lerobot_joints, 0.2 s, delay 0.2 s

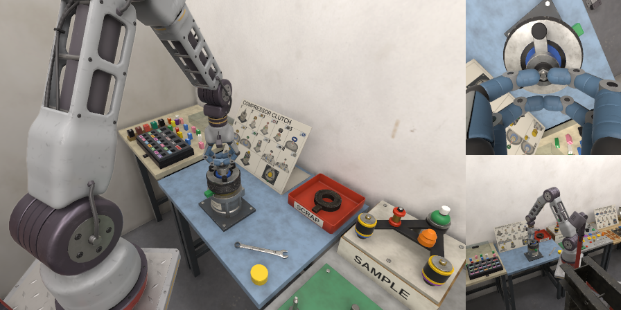R joints 25 27 119 0 34 -124, 673 -201 207, 0 0 -100, -14 99 0, 8, tips 18 -11 130, 18 12 131, -18 6 129, -18 -6 129. Torso joints 479. Base. Camera -16 -313 709, 82 9 -56, 7 -100 -6
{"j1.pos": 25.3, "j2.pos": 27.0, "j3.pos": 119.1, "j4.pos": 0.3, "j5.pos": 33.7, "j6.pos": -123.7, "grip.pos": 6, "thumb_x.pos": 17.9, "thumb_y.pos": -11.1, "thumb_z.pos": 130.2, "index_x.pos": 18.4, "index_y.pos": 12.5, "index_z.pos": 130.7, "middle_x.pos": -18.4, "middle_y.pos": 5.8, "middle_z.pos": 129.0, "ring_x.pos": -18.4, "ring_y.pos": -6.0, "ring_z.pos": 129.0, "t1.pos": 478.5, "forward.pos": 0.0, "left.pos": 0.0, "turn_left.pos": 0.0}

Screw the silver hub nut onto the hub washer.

{"j1.pos": 27.3, "j2.pos": 27.3, "j3.pos": 118.7, "j4.pos": 0.7, "j5.pos": 33.9, "j6.pos": -74.1, "grip.pos": 0, "thumb_x.pos": 18.1, "thumb_y.pos": -3.2, "thumb_z.pos": 125.0, "index_x.pos": 18.4, "index_y.pos": -3.1, "index_z.pos": 121.6, "middle_x.pos": -18.4, "middle_y.pos": -6.0, "middle_z.pos": 121.8, "ring_x.pos": -18.4, "ring_y.pos": 5.8, "ring_z.pos": 121.9, "t1.pos": 478.5, "forward.pos": 0.0, "left.pos": 0.0, "turn_left.pos": 0.0}
